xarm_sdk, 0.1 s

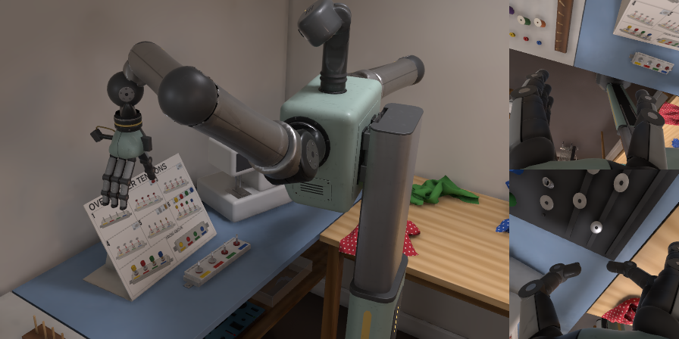R 199 -664 107, 0 1 -100, -94 -33 -1, 35, tips 0 -27 129, 23 102 129, 0 25 131, -23 103 129. L 410 338 428, 0 0 -100, 0 -100 0, 126, tips 0 76 145, 23 -74 147, 0 -74 147, -23 -74 147. Base. Camera -312 1330 1047, 35 -83 -43, -92 -40 2
right.set_servo_cartesian([198.8, -664.4, 106.6, -179.6, 0.2, -70.5])
right.set_gripper_position(235)
right.move_thumb(0.0, -27.5, 129.1)
right.move_index(23.0, 102.1, 129.2)
right.move_middle(0.0, 25.2, 130.6)
right.move_ring(-23.0, 102.7, 129.1)
left.set_servo_cartesian([409.6, 338.2, 427.9, -180.0, 0.1, 0.0])
left.set_gripper_position(850)
left.move_thumb(0.0, 75.7, 144.9)
left.move_index(23.0, -74.0, 146.6)
left.move_middle(0.0, -74.0, 146.6)
left.move_ring(-23.0, -74.0, 146.6)
base.move(0.0, 0.0, 0.0)

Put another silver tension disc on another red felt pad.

right.set_servo_cartesian([189.9, -722.0, 90.9, -179.7, -0.2, -70.6])
right.move_thumb(0.0, -27.3, 129.2)
right.move_index(23.0, 102.2, 129.2)
right.move_middle(0.0, 25.8, 130.6)
right.move_ring(-23.0, 102.8, 129.4)
left.set_servo_cartesian([409.7, 338.1, 428.2, -180.0, 0.1, 0.0])
base.move(-0.2, 0.0, 0.0)
